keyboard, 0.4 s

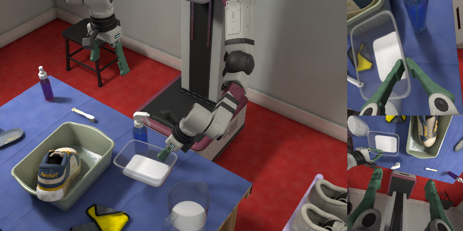R -190 667 936, 0 100 0, -80 0 60, 100. L -45 966 855, -48 87 11, 48 16 86, 2. Camera 1075, -1 68 73, 100 1 0

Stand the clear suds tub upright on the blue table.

L> a1 f59 w2 x2
